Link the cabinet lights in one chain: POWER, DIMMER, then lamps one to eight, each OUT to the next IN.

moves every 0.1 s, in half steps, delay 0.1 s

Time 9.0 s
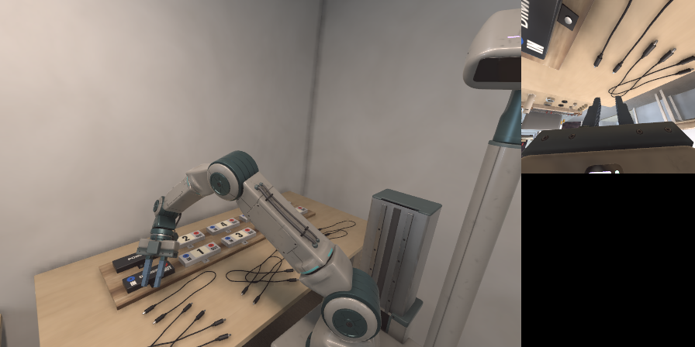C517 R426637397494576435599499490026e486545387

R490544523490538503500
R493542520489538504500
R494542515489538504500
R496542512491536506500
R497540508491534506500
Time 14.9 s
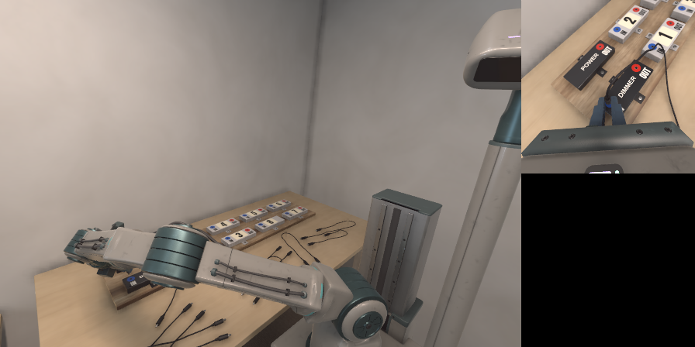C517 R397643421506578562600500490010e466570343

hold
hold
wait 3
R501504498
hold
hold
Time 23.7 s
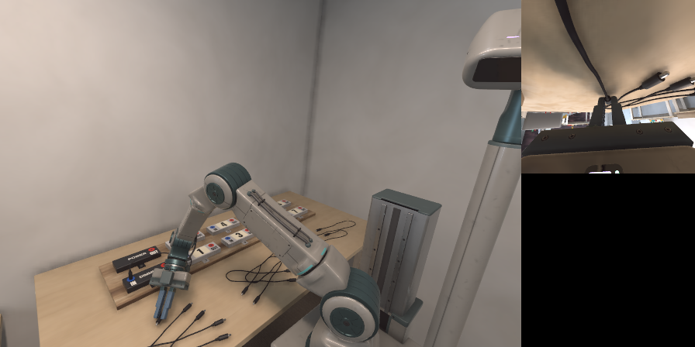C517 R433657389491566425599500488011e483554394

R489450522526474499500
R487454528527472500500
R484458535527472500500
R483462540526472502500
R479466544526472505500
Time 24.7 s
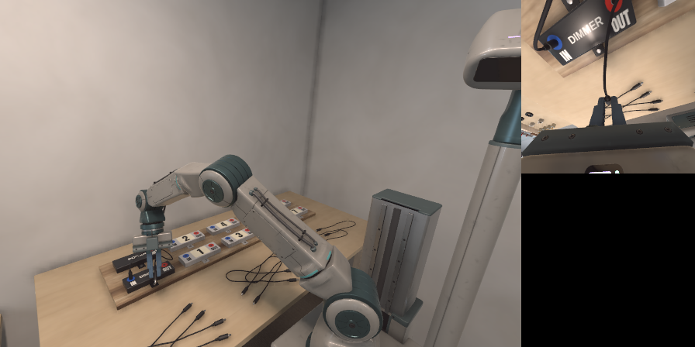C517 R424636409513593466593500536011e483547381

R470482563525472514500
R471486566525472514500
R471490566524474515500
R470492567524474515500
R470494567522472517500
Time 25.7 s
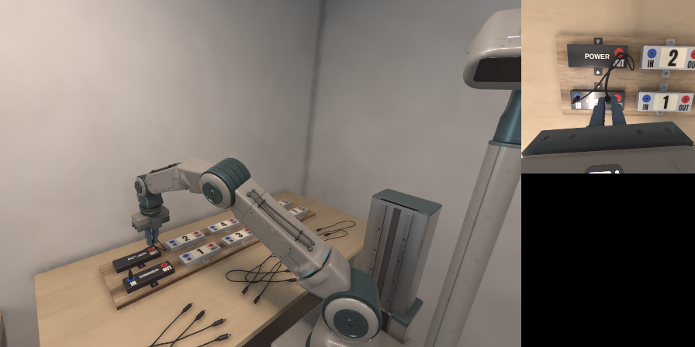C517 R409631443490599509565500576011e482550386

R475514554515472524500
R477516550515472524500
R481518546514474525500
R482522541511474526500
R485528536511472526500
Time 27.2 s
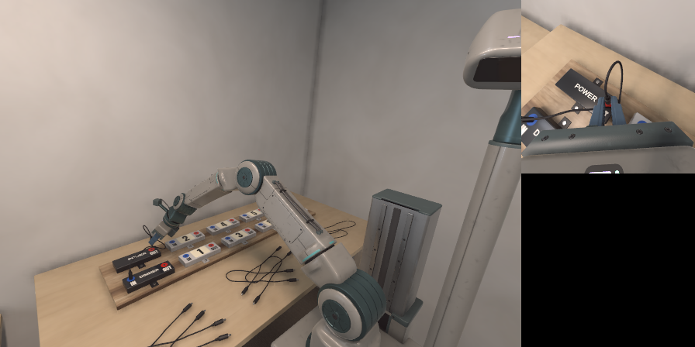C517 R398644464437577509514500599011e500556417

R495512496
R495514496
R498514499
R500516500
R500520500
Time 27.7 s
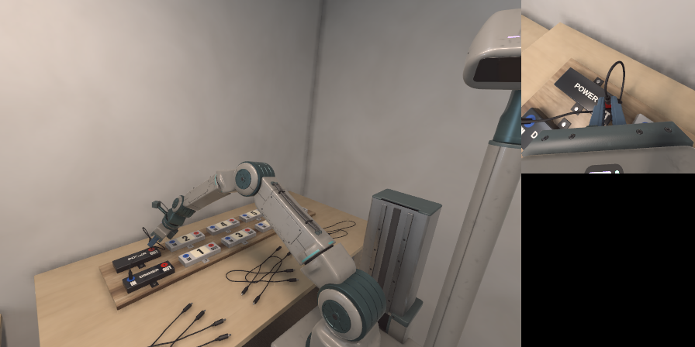C517 R397646464437577509514500599011e499557417

R500526500
R501534498
R500536500
R498538499
R498532499
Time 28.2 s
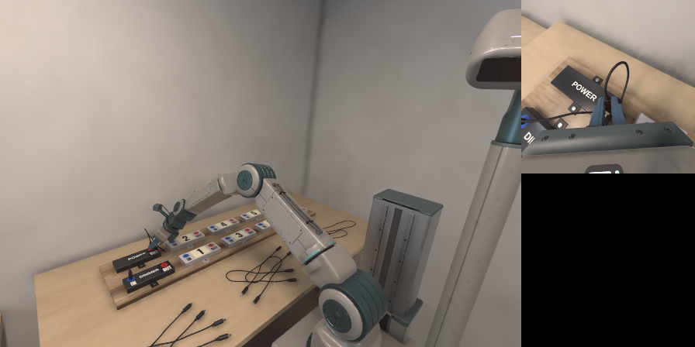C517 R398649464436576510514500599011e499559419

hold
R500520500
R500508500
R501502498
R501500498
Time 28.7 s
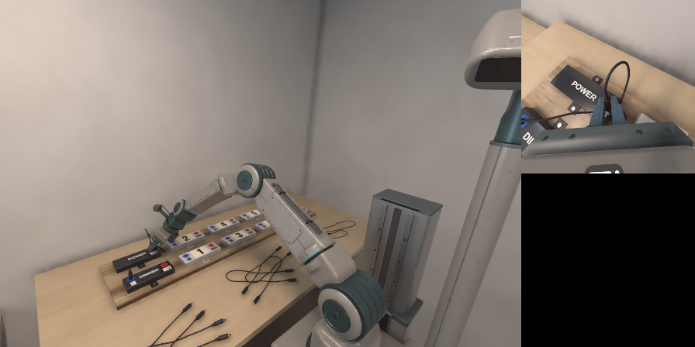C517 R397650464436576509514500599011e499559419

R500498497
hold
hold
R501498498500500500515
hold
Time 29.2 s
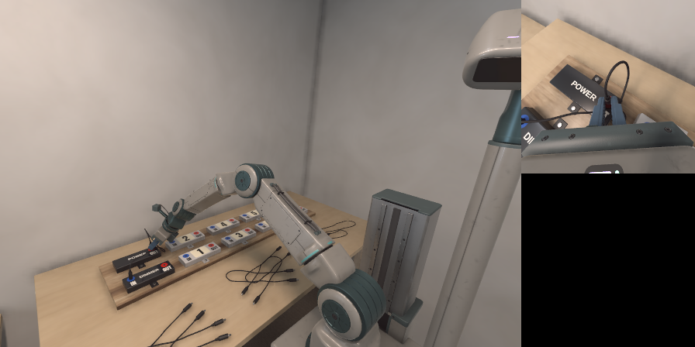C517 R397650464437577509514500599011e498559418

hold
hold
R506496499
R514482498
R525468494500498497500
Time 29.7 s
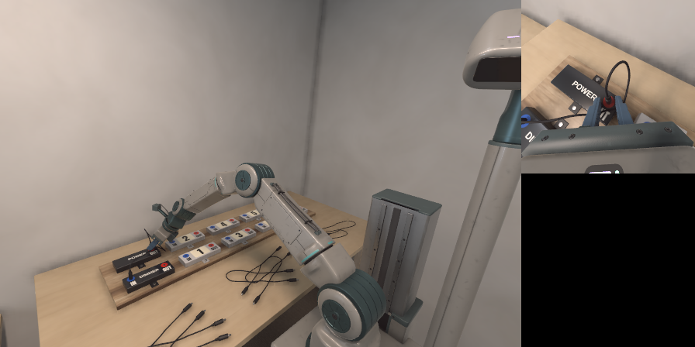C517 R398649464437577509514500599026e499558418

R532460491498494489500
R535460484497492478500
R532462477496490469500
R534466471496488465500
R540470467498488463500
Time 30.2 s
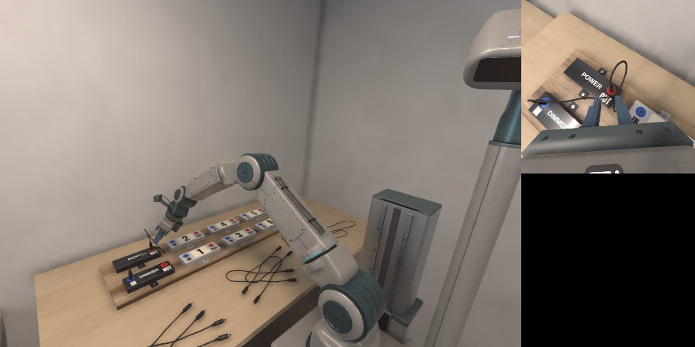C517 R406639460448585505509500600026e500549411

R547472458499488462500
R551476448500486463500
R558480439500486463500
R563484432500488463500
R569490424502488464500
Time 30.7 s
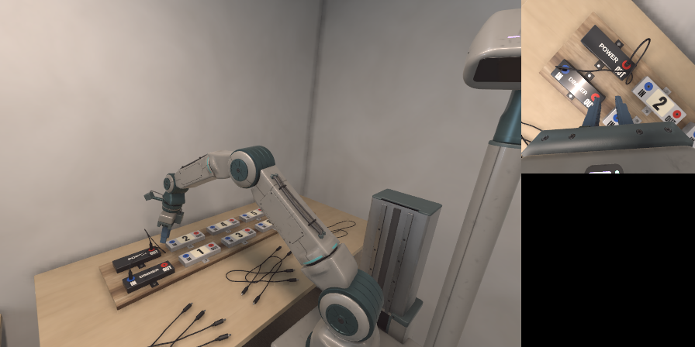C517 R418631449478598500497500600026e497542399

R572496417502488464500
R576500412501488466500
R576504412502488467500
R575508414504488468500
R573512412504488468500
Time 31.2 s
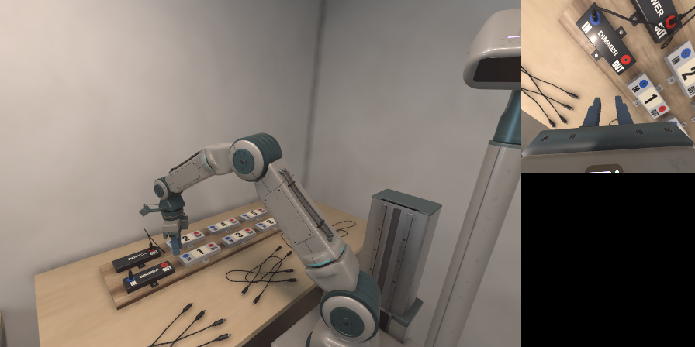C517 R437630428509600501486500599026e499532385

R573516412504490471500
R572520411504490471500
R570524413506490472500
R568528416506490472500
R568530419507490470500
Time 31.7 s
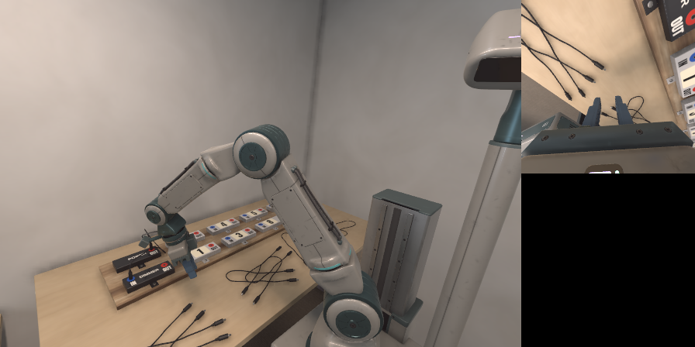C517 R457633405534594509477499597026e502527371

R567534420507488470500
R564542421508488469500
R561550426510488467500
R552556437511488466500
R539560452511488468500
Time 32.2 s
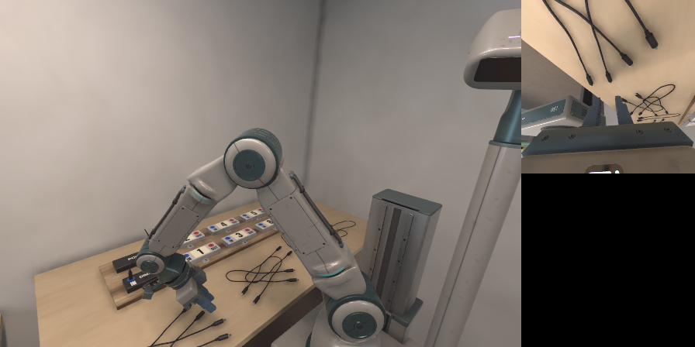C517 R474643385556580521466499594026e497529360

R527552468510490473500
R512538484507494480500
R504524495504496488500
hold
R500504500
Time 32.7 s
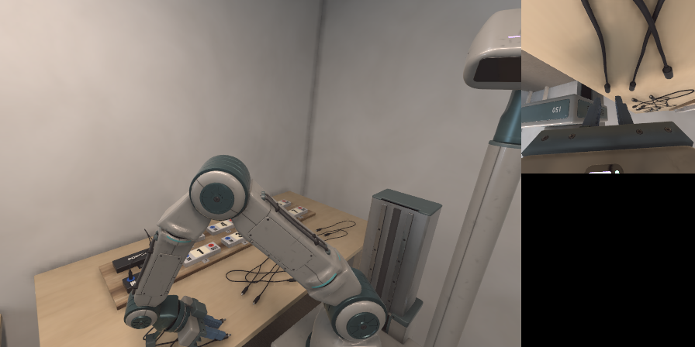C517 R481654377570564532459500591026e484541353

hold
hold
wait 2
R500500500
hold
hold
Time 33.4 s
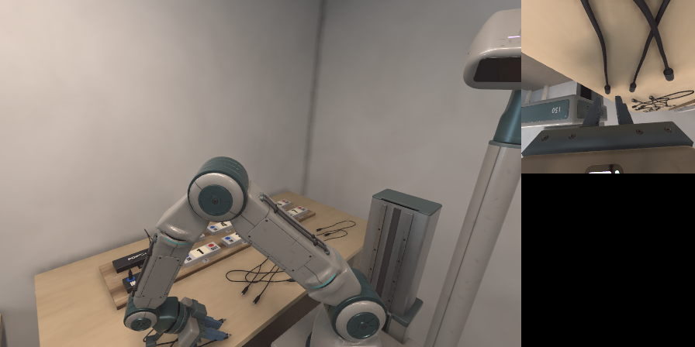C517 R481654377570564532459500591026e483541353

hold
R503512502500504500500
R506520505500508500500
R506526505
R503526502
R501520498
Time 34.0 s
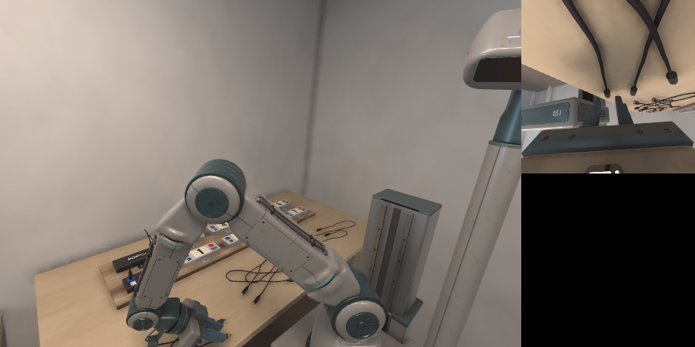C517 R482657378571564529462500592026e482543354

R500514500
R500508500
hold
R500502500500502503493
R500504500
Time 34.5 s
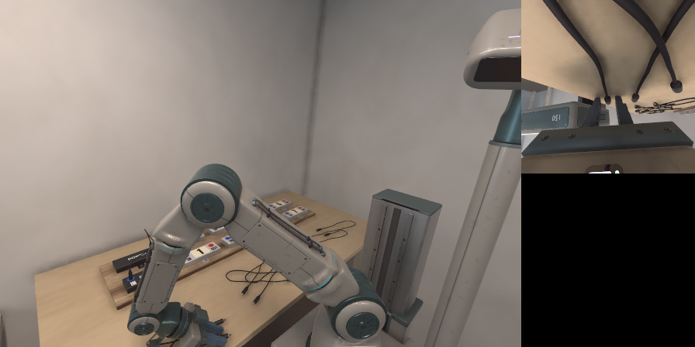C517 R482660378571564529462500592026e480545354

R499504502500500500481
hold
hold
hold
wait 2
R496486502500500503500
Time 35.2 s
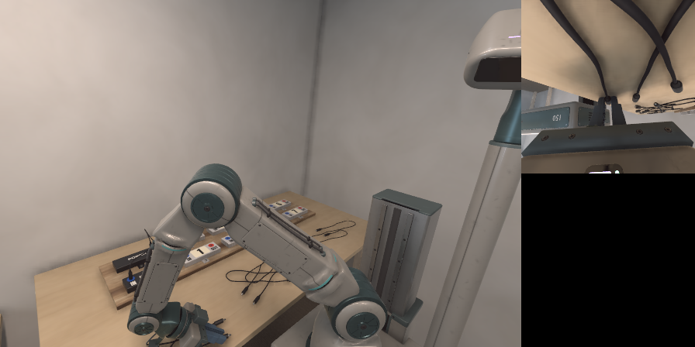C517 R482660378571564529462500593011e480545354

R489466502499502504500
R480442500495508514500
R467426498491514526500
R453418500489516532500
R443418500490516533500
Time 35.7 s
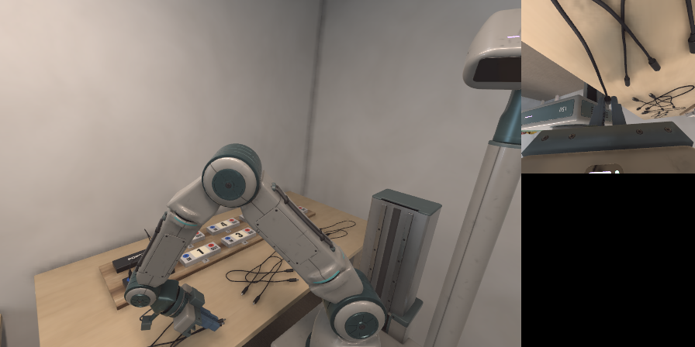C517 R476646378563574521469500595011e489535357

R438418499492516531500
R443414500493514530500
R456408499494512525500
R467404500495512524500
R478400499497512520500
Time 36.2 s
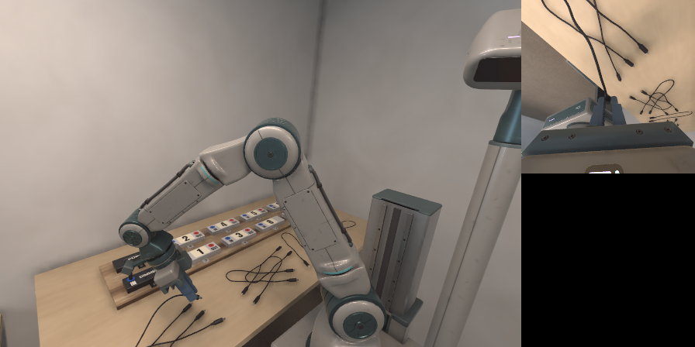C517 R462623377543590508482500598011e507522359

R486398499497510518500
R491398498498508516500
R494398501498506516500
R500396500498506516500
R500396500499508514500
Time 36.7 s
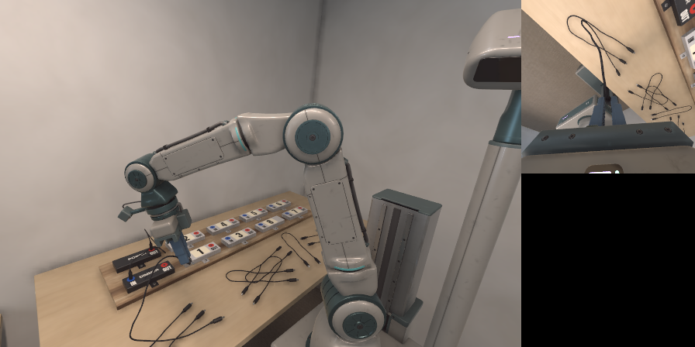C517 R459595377528596503489500599011e524515359

R500396500499508514500
R500398500499508514500
R500398500499508514500
R500396500498508516500
R498396499500508517500
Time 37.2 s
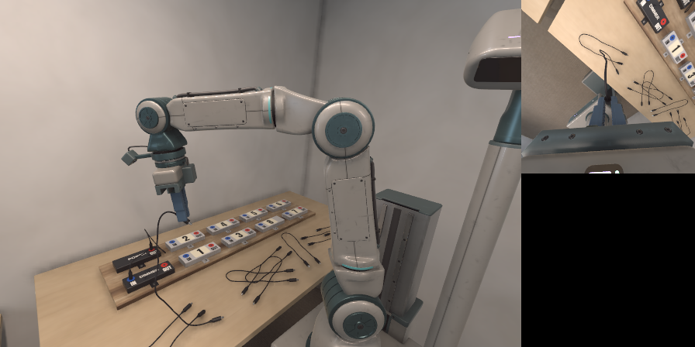C517 R459567377515599501497500600011e535512359

R500398500500508517500
R500404500500508517500
R500416500501508516500
R500440500500506513500
R500466500500504507500
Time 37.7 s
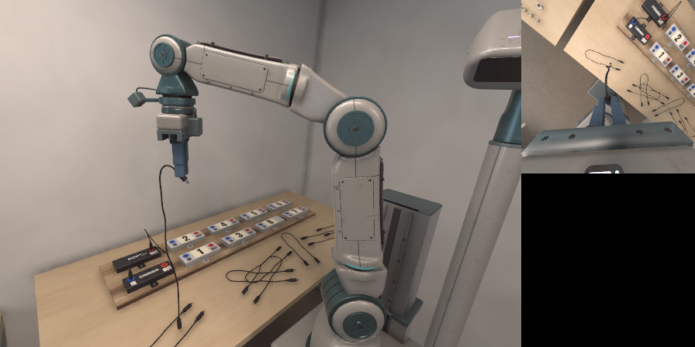C517 R459542377500600500504500600011e540511358

R500486500
hold
hold
hold
hold
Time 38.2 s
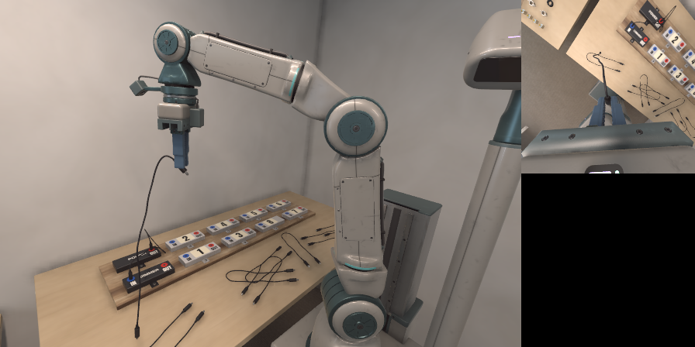C517 R459539377498600500505500600011e541511358

hold
hold
hold
hold
hold
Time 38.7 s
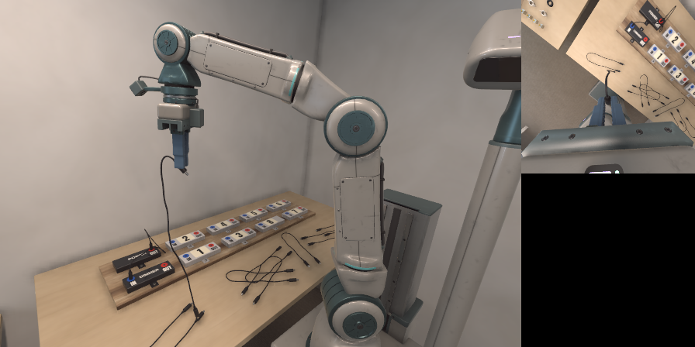C517 R459539377498600500505500600011e541511358

hold
hold
hold
hold
hold
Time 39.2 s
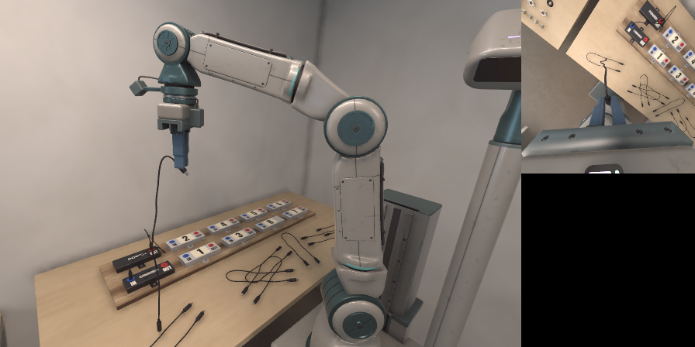C517 R459539377498600500505500600011e541511358

hold
hold
hold
hold
hold
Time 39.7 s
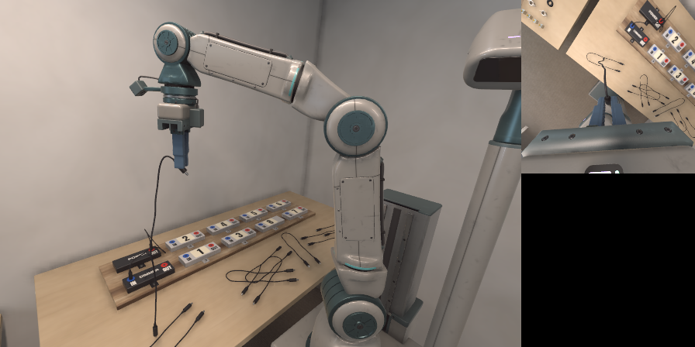C517 R459539377498600500505500600011e541511358

hold
hold
hold
hold
hold
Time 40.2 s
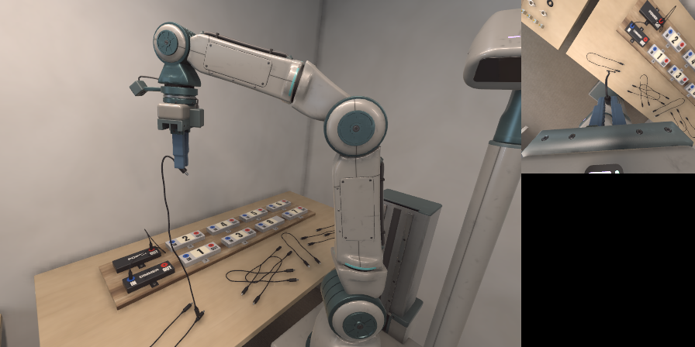C517 R459539377498600500505500600011e541511358

hold
hold
hold
hold
hold
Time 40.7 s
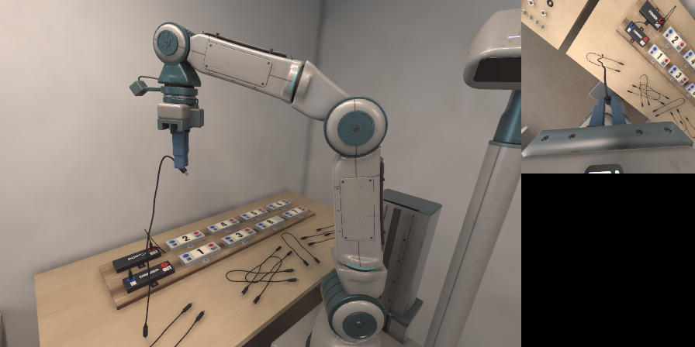C517 R459539377498600500505500600011e541511358

hold
hold
hold
hold
hold
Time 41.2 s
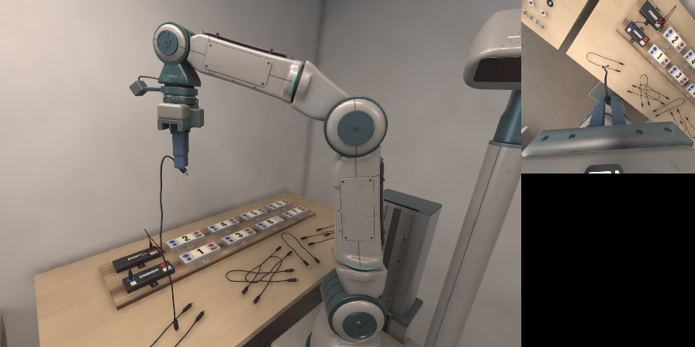C517 R459539377498600500505500600011e541511358

hold
hold
hold
hold
hold
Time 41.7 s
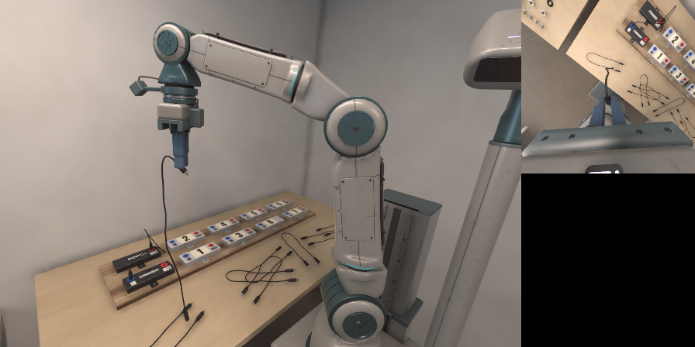C517 R459539377498600500505500600011e541511358

hold
hold
hold
hold
hold
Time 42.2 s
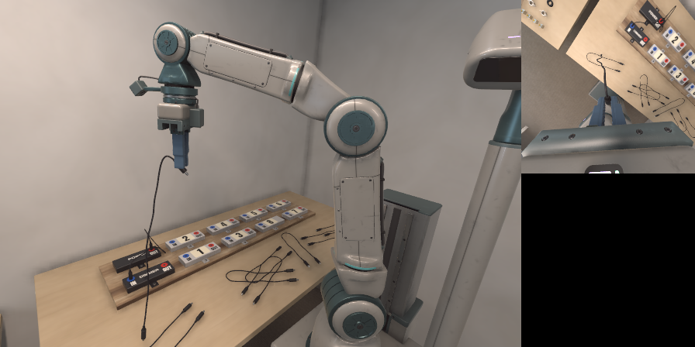C517 R459539377498600500505500600011e541511358

hold
hold
hold
hold
hold
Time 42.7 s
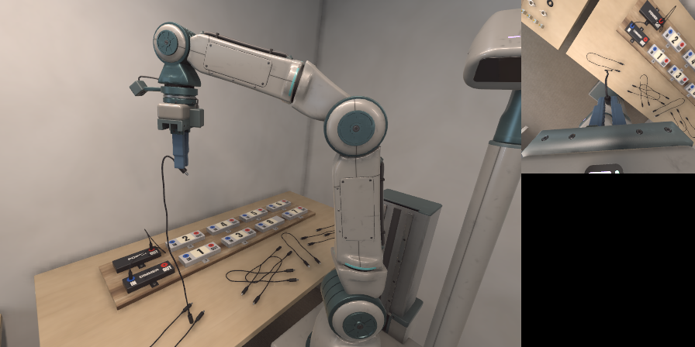C517 R459539377498600500505500600011e541511358

hold
hold
hold
hold
hold
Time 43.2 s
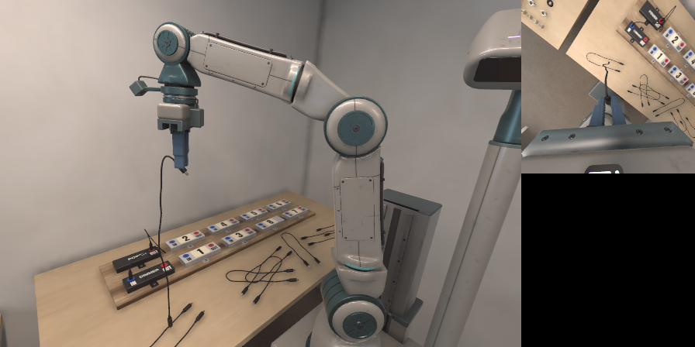C517 R459539377498600500505500600011e541511358

hold
hold
hold
hold
hold
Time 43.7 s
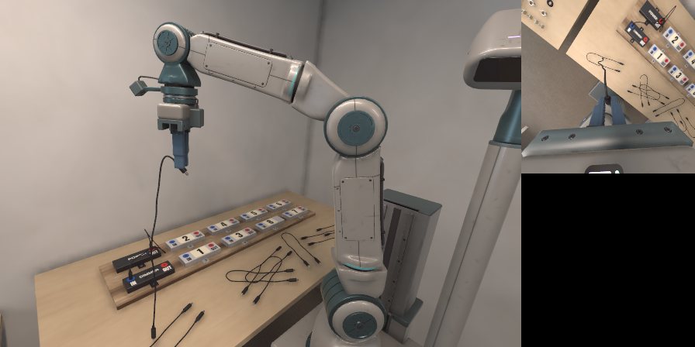C517 R459539377498600500505500600011e541511358

hold
hold
hold
hold
hold
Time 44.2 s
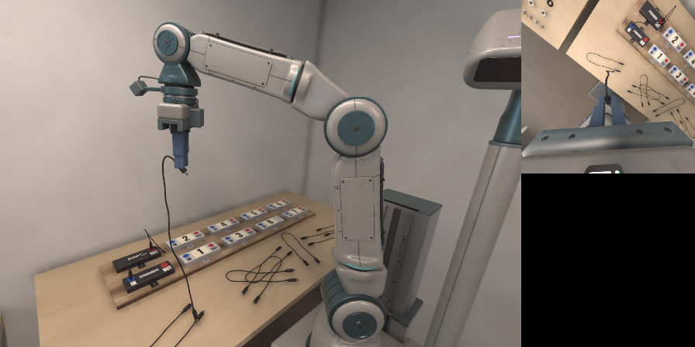C517 R459539377498600500505500600011e541511358

hold
hold
R509500514500498503500
R524498531
R543494552501498506500
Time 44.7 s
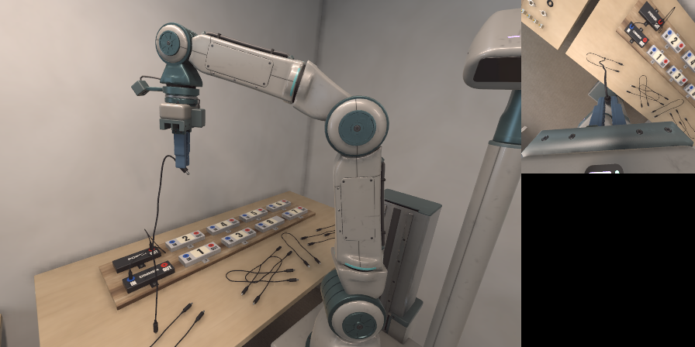C517 R460539379497600500504500600011e541511359

R556496569501496506500
R561502578501494508500
R561508578501494508500
R561520576500492510500
R556536572500490510500
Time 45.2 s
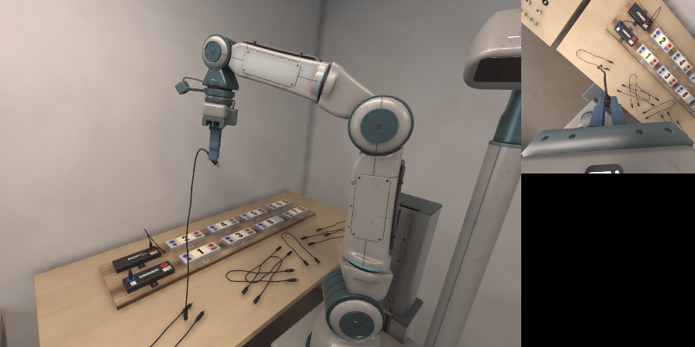C517 R475539397490599500500500600011e553510359

R542560557500490513500e544502488
R527580538502490514500e541504486
R508592523502488514500
R493596520499488514500
R478596523498490513500
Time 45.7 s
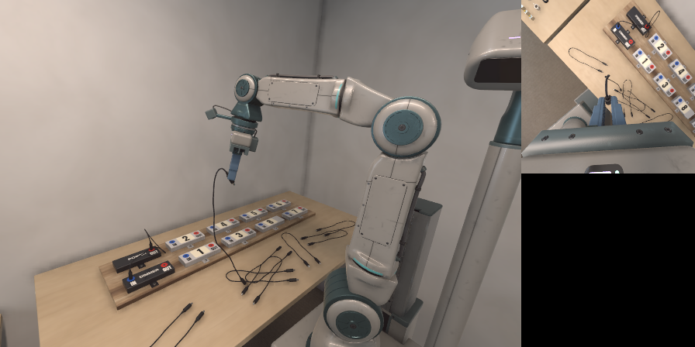C517 R482557409478598498489500599011e563511357

R467592530499492512500
R461586538499492512500
R456582545499492512500
R450576550500492510500
R448572553500492510500
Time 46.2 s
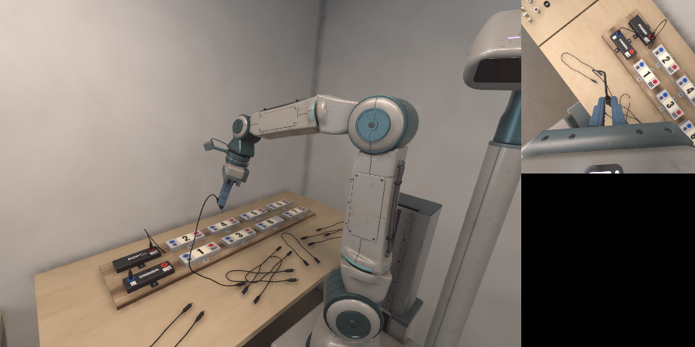C517 R473580419468595494481500598011e555510360

R445568554498494509500
R445566556498494509500
R444566555500492510500
R445566556500492510500
R445564556497492510500
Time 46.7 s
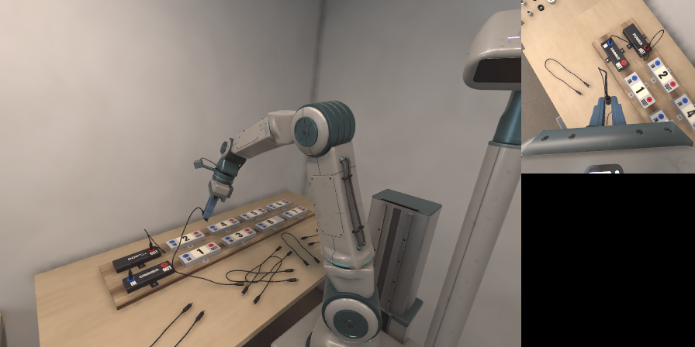C517 R458598433461592490475500597011e531514370

R444564555497492510500
R444566555498490513500
R445566554496490515500
R448568553496490515500
R451574548495488516500
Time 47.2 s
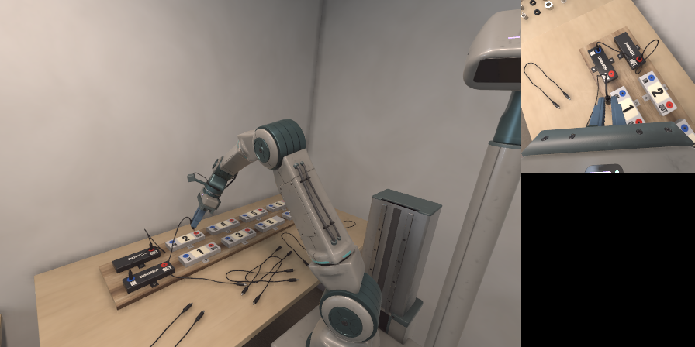C517 R443615448453587483467500594011e512525386

R460582537494486515500
R468588529494488515500
R478586519495490514500
R488580509496492512500
R495558504497494508500
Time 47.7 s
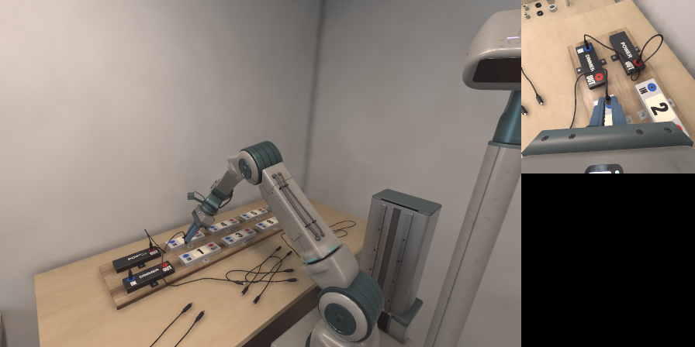C517 R435637456444579473457500590011e502542405

R499536502498496503500
R500516500
hold
hold
hold
hold
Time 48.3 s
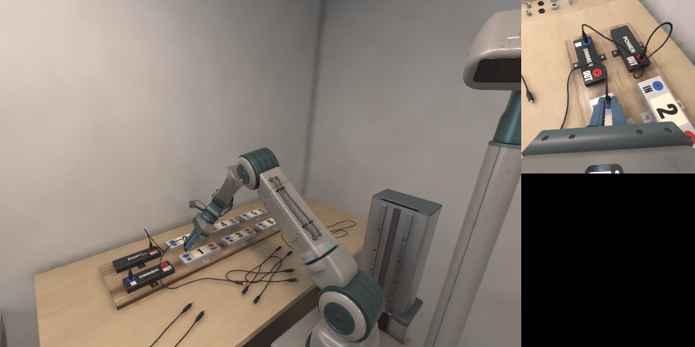C517 R434643456443577471455500589011e501547410

R500506497
R499512494
R498516496
R498516499
R500518500
R501520498
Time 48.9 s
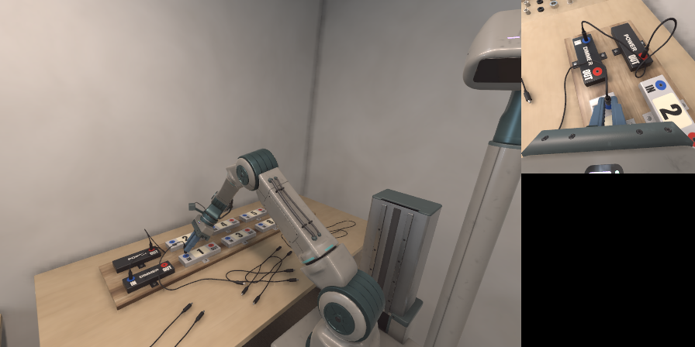C517 R434646456443577471454500589011e500548410

R501524498
R500528500500500500500
R500530500
R500532500
R501530498
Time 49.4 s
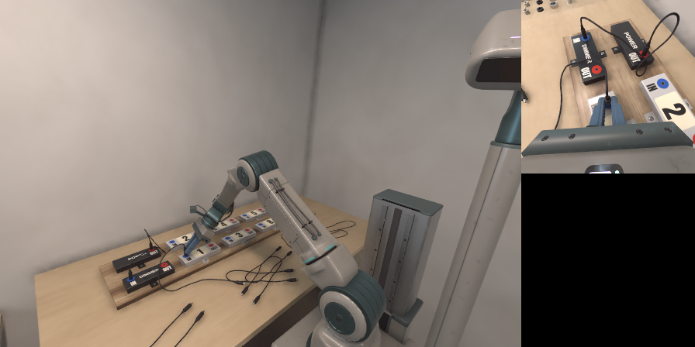C517 R434648456441576471455499589011e500550412

R501524498
R501516498
R501506498
R501502498
R501498498
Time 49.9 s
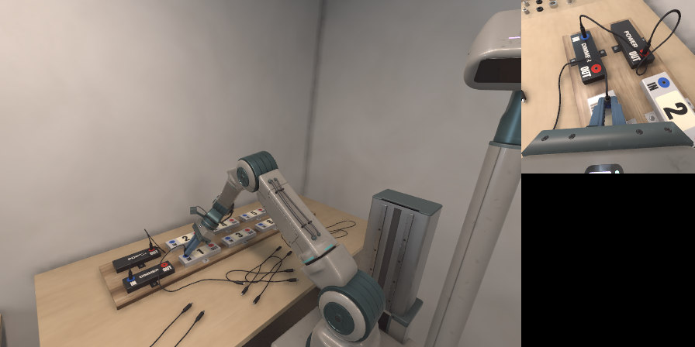C517 R434649456442576471455500589011e500550412

hold
hold
R500502500500500500500
hold
hold
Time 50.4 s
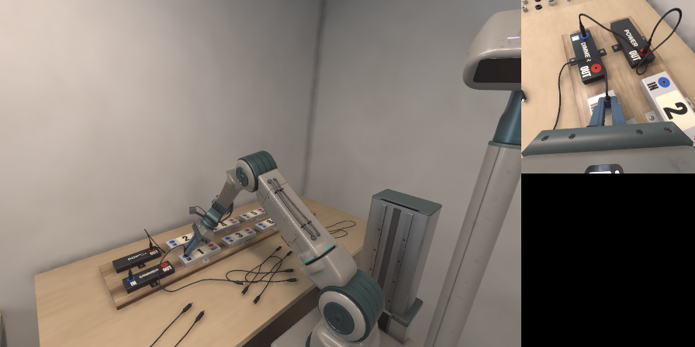C517 R434649456443577471455500589011e500550411

hold
R500502500500500500515
hold
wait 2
R504496501
R514482505
